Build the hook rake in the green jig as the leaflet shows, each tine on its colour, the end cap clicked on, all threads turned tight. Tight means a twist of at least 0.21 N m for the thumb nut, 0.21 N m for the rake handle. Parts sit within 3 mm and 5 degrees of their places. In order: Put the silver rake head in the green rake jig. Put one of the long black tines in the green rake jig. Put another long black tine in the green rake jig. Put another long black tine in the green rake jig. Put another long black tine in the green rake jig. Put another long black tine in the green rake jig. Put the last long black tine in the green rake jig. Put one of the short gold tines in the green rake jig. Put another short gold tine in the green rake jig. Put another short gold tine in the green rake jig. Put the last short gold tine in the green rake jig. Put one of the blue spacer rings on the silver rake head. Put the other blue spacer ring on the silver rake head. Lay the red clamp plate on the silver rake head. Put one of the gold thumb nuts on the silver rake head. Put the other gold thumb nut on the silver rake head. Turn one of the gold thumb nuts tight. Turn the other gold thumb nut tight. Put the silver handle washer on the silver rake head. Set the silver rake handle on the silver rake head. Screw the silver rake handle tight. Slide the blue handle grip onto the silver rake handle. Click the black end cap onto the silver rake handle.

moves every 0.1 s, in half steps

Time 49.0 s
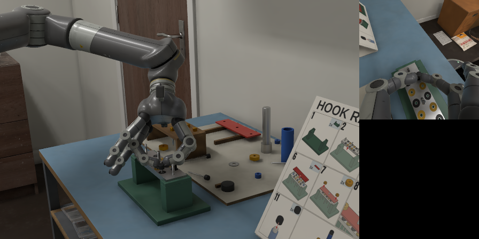C518 R482612509496573432400499505005t500484658i530609669m500513661r470610669e395543594

Rt500501500m500498499
Rt500499500m500499500
Rt500498500m500502500
Rt500497500m500503500
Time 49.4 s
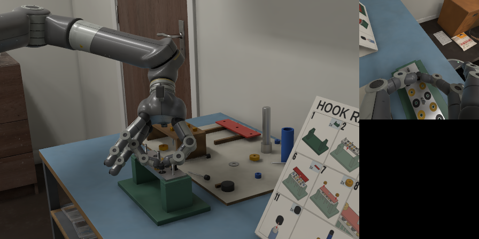C518 R482612509497573432400499505007t500483658i530609669m500513661r470610669e395543595

Rt500496500m500505500
Rt500494500i500504497m500508500r500504497
Rt500496500i500510493m500506499r500509493
Ri500512491r500512491
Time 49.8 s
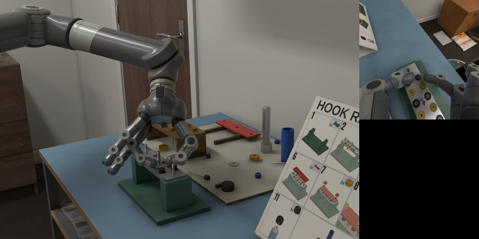C518 R482613508496573432400499505019t500478658i530615665m500520660r470615665e396543594

R499500502i500511492r500510492
Ri500507494r500507494
R500488500
R501466498i500501499
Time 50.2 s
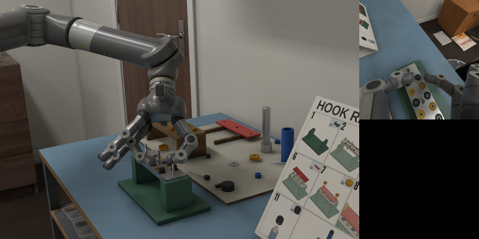C518 R482611509496573432400499504020t500477658i530621660m500521660r470623658e395543595

R500462500502496504500i500504496
R500476503504488511500i500505496r500501499
R505490504506478518500
R508498506508470525500
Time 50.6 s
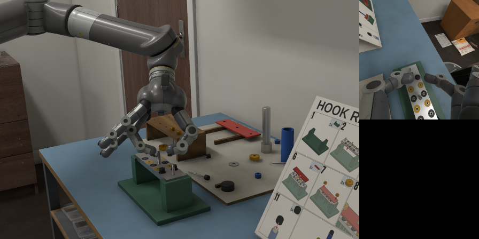C518 R483606509497576435401489492020t500477658i530624657m500521660r470624657e396535594

R505500507508474522500i500501499
R503500503504488511500
hold
R500500500500500500500
hold
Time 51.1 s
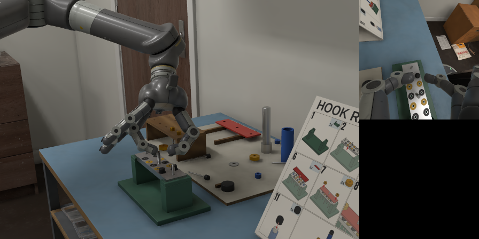C518 R483606510497577436403482483020t500477658i530625657m500521660r470624657e397530593

R502500504502490507500m500499500
R507504511508474519500t500504498i500497502m500493497r500497503
R510506513510464529500t500503500i500499500m500497500r500501500
R511506515511460530500t500504499i500499501m500494498r500499501
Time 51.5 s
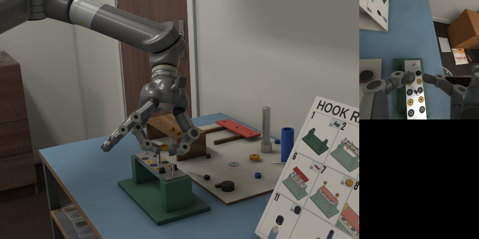C518 R484607512497579439409473470016t500479657i530623658m500518659r470624658e399523591

R513506516511458530500t500509496i500495504m500487494r500495504
R511508515513458529500t500501500i500501499m500498500r500499500
R511508515511458527500t500505498i500496503m500493497r500501499
R513508516512458526500t500497503i500504496m500507505r500509492
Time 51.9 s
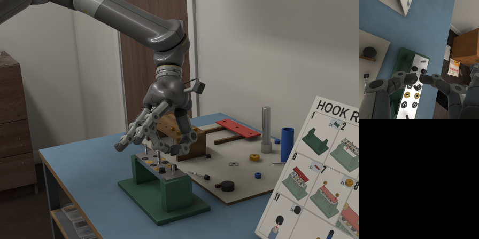C518 R487609515497583445432458440003t500484656i530621660m500510656r470617663e404512586

R512510517512458526500m500506503r500509492
R511510515511458525500t500497502i500504497r500505496
R511510515511456525500i500502499r500504496
R512508517512456523500r500502498
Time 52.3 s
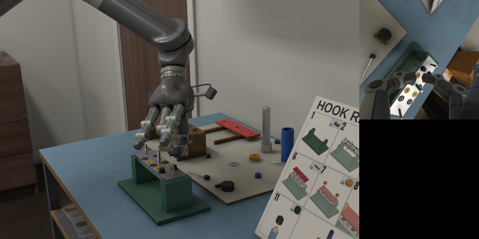C518 R490611519497588452470453417011t500482658i530625656m500516660r470623658e409503579

R513508516512456523500
R513510516511454522500
R511512515512454520500
R512510517512454520500
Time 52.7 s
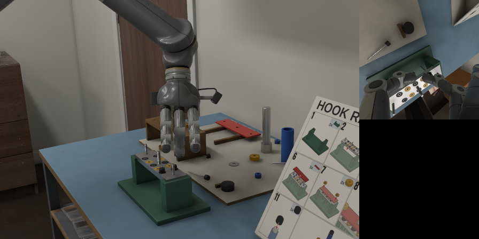C518 R492614523498591459509459409012t500482658i530625657m500517660r470625657e414496572

R513510516510454519500
R513512516512454517500
R510510516512454517500
R511510515512454517500
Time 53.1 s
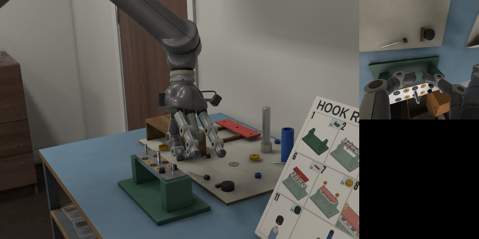C518 R495616527498594465546470417012t500481658i530625657m500517660r470625657e419491564

R511510515511452515500
R511512515511452515500
R510512516511452515500
R513512516511452512500
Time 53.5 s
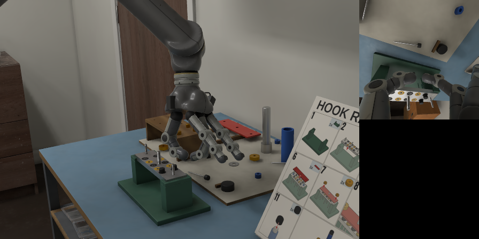C518 R498619530498596472577484438012t500481658i530625657m500517660r470625657e424488557

R513512516511452512500
R511510515511452512500
R511512515512452510500
R511512515511450509500
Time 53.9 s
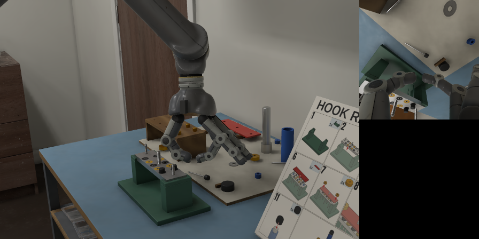C518 R500622534499598480596495471012t500481658i530625657m500517660r470625657e429486549

R510512513511450509500
R510512513512452507500
R513512513511452506500
R510512513511450506500
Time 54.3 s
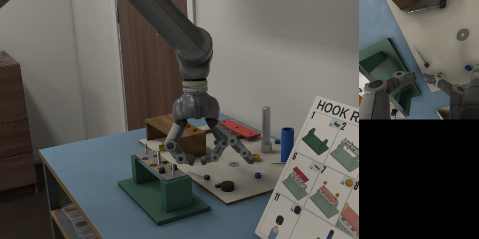C518 R503624537499599487600502509012t500481658i530625657m500517660r470625657e434486541

R508512512510450503500
R510512510512450502500
R508512509510450503500
R508512509510452503500
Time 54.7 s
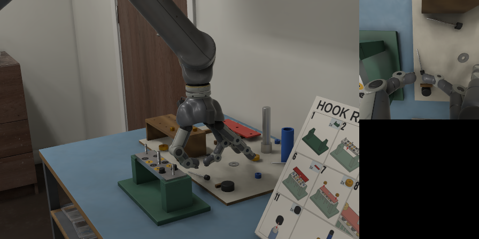C518 R505627540500600494588503547012t500481658i530625657m500517660r470625657e438486533

R506510508510460500500
R503506503508468499500
R500504500506480499500
R500502500
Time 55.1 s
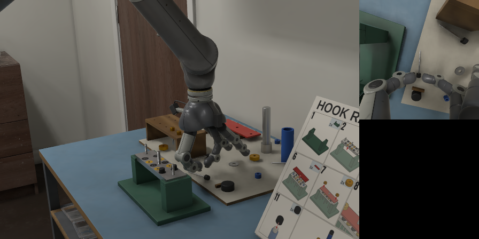C518 R506629541500600500573500568012t500481658i530625657m500517660r470625657e441487527

R500500500500500500500
R500500500
hold
R500508500500504500500
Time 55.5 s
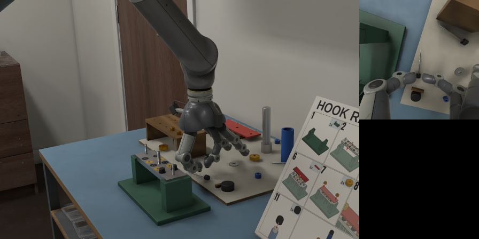C518 R506629541500600500573500568012t500481658i530625657m500517660r470625657e441487527

R499522502500510500500
R497532503500510500500
R499530502
R499518502500502500500
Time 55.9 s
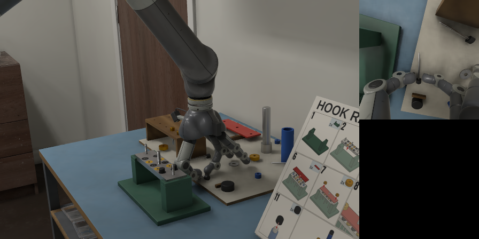C518 R506635541500600500577500564012t500481658i530625657m500517660r470625657e443490528

R499508502
R500502500
hold
R499502502
R500502500t500505500m500496500
hold
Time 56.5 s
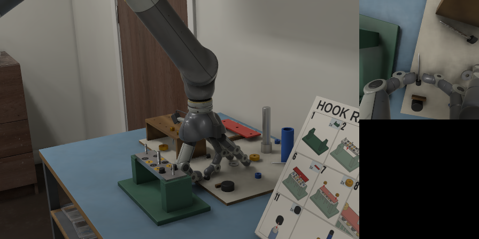C518 R505636541500600500577500563011t500482658i530625657m500516660r470625657e443491528

Rm500496500
Rt500504500m500496500
Rm500496501
Rt500503501m500496501
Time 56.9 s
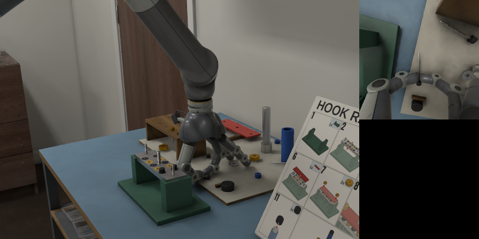C518 R506636541500600500577500564001t500487657i530625657m500511660r470625657e443491528

Rt500503500m500496500
Rt500499500m500499500
Rt500501499i500497503m500497498r500497503
Rt500501498i500493506m500496497r500493506
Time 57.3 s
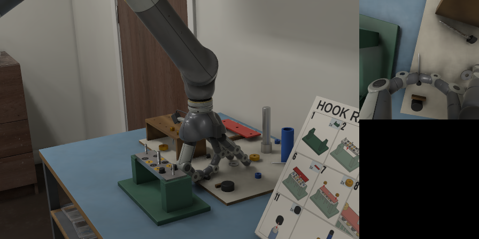C518 R506636541500600500577500564000t500488658i530624657m500509660r470625657e443491528

Rt500503499i500493506m500495498
Rt500502499i500493506m500496498r500493506
Ri500492506r500492506
hold
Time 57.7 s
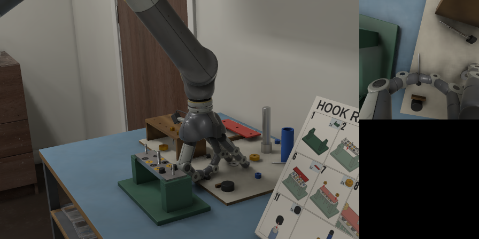C518 R506636542500600500577499564000t500488657i530619662m500508659r470619662e443491528

hold
R497490497t500502499i500494504r500493505
R497478497497504503500i500493505r500493505
R504478498497514500500t500502499i500493505m500497499r500493505
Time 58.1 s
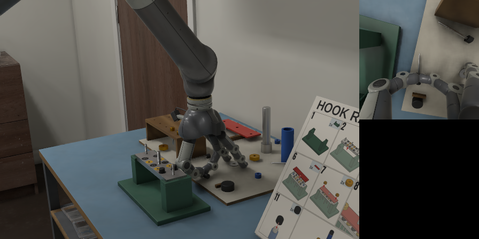C518 R505633541500600500578500563000t500489657i530612667m500507659r470611668e442489528

R510484500498524499500t500502499i500492505r500494504
R518488500497534500500r500494503
R527488496497544500500r500496502
R528488497498548499500i500497501
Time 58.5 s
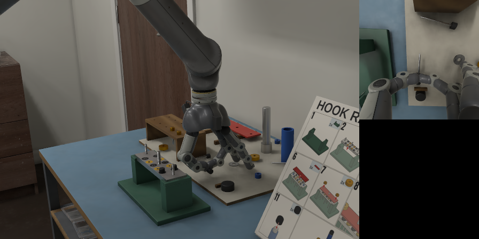C518 R509630541501600498591500541000t500489657i530604672m500507659r470604672e441490531

R529488496498548496500r500497501
R531488494498548496500r500498501
R532490495500548497500
R534492497500548497500i500501500r500501499
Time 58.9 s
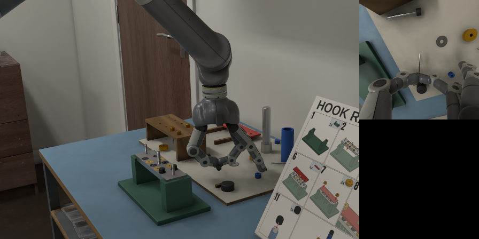C518 R516627540502600497600498504000t500489657i530602673m500507659r470602673e441492536

R532492495498548496500
R532494495499548494500
R535498495499548494500
R532504495499548494500
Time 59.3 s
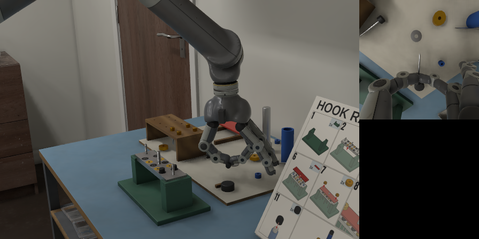C518 R524626539503600495594495466000t500489657i530603673m500507659r470603672e443497540

R531506497499548494500
R525512498501548496500
R521520497501546496500
R513522497499540494500
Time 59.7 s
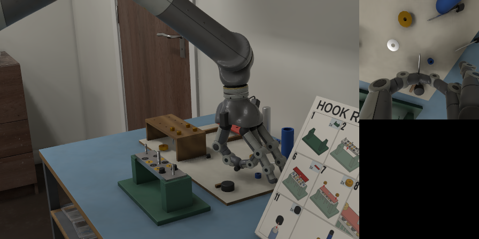C518 R530629538504600494575493434000t500489657i530603673m500507659r470603672e445505543

R506522499499532494500
R503522500500518497500
R501524498501506498500
R500516500
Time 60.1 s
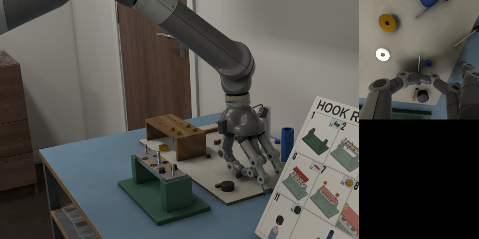C518 R531633538506600493564491424000t500489657i530603673m500507659r470603672e446509545

hold
hold
hold
Rm500498499
Rt500501500m500499500
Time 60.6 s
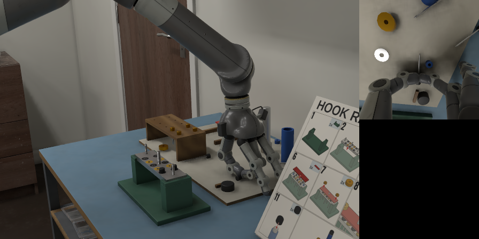C518 R530635538506600493564491423000t500489657i530603673m500507659r470603672e446509545

Rt500499500m500501500
Rt500497500m500502500
Rt500496500m500504500
Rt500495500m500505500
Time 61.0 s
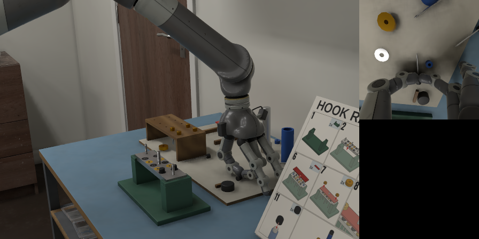C518 R530635538506600493564491423000t500487657i530603673m500509659r470603672e446509545

Rt500490501i500510493m500511501r500511494
Ri500515490m500510501r500514492
Ri500516489r500515490
Ri500513491r500512491
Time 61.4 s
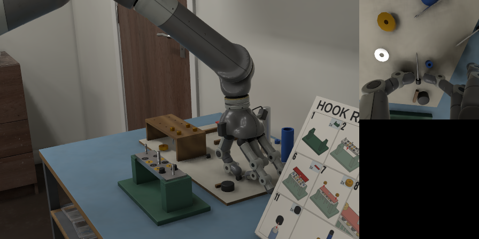C518 R530635538506600493564491423018t500478658i530618663m500519660r470617664e446509545

Ri500508494r500508493
Rm500501500r500506495
R500498500i500502498
R500480500499498502500r500504496
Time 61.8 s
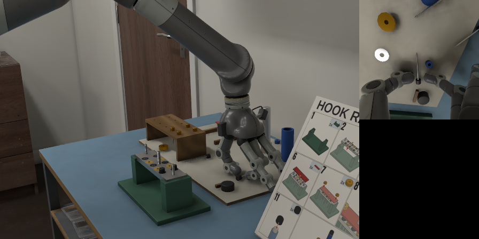C518 R530634538506600493564491424020t500477658i530624658m500520660r470623658e446509545

R500460500499492502500r500502498
R500458500500476503500
R500468500499460504500r500503497
R501474498499452504500e497482485
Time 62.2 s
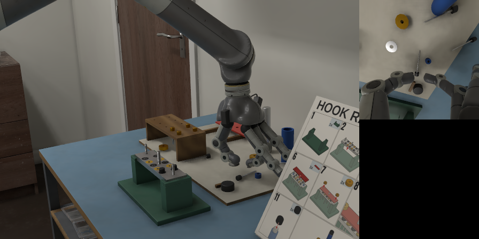C518 R530627538505600494576492436020t500477658i530624657m500520660r470622659e444504543

R501470498499450504500
R498470499499448504500
R500470500501448506500
R500472500501448506500
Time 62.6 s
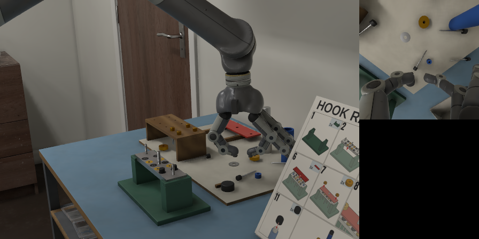C518 R530620538504600495597495476020t500477658i530624657m500521660r470622659e444499538

R500470500499448504500
R498472499499450504500
R498472499500450503500
R498476499500448503500
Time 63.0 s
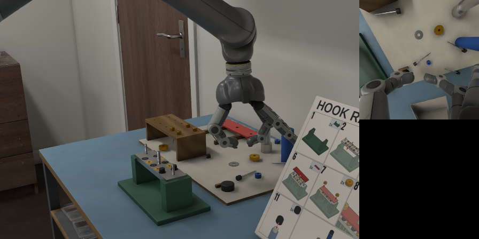C518 R530613538503600496599497516020t500477658i530624657m500521660r470622659e443494533

R498476499499448504500
R497478497499448504500
R497482497502450504500
R494490498502450504500
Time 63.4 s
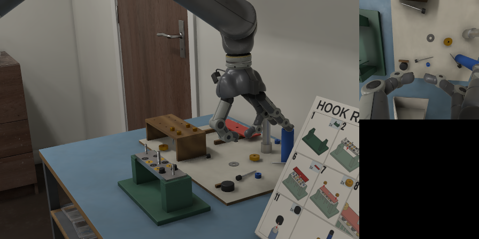C518 R529609537502600498587499550020t500477658i530624657m500521660r470622659e443491528

R494502498500448503500
R496512499500448503500
R495518496502450501500
R495520496502450501500
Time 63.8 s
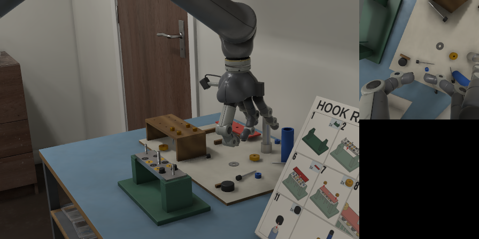C518 R528611537501600499560500580020t500477658i530624657m500521660r470622659e444491523

R497522497502448501500
R497524500503448503500
R496524499502448501500
R497522497502448501500
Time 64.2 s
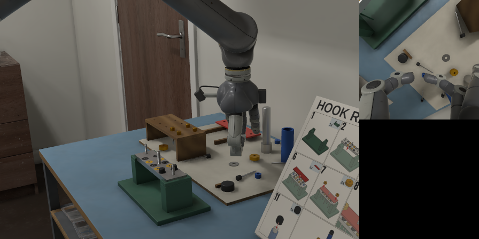C518 R527617537500600500518500598020t500477658i530624657m500521660r470622659e447493519

R497524500502450501500
R498526499503450500500
R498524499503448500500
R498522499503448500500
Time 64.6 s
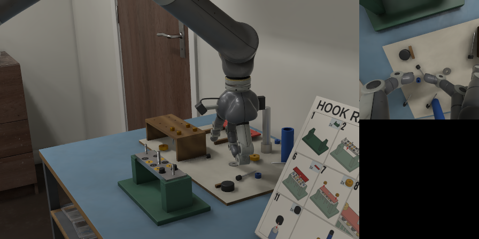C518 R527622536499600502478498598020t500477658i530624657m500521660r470622659e450496514

R498524499503450500500
R498524499503450500500
R498522499503452500500
R500518500503462500500
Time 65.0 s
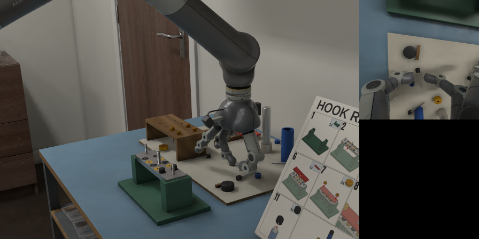C518 R527628536498600503444496582020t500477658i530624657m500521660r470622659e452500510

R500512500502474501500
R501506498500486500500
hold
R499500502
hold
